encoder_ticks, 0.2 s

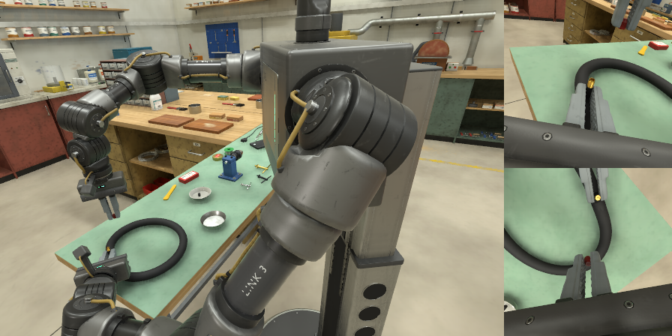R joints 95 8 -114 75 -69 10 -132, 585 -106 117, 0 0 -100, 94 34 0, 9. L joints 31 12 -35 67 -48 5 -163, 587 -25 38, 30 -92 -26, -95 -31 0, 9. Torso joints 823. Base. Camera 207 549 568, -4 -89 -46, -100 8 -5
3128,2139,756,2903,1262,2167,549,9,2405,2186,1653,2812,1506,2109,196,9,823,0,0,2048

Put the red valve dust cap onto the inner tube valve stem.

3122,2068,747,2843,1275,2188,493,0,2405,2186,1652,2812,1506,2109,195,0,823,0,0,2048
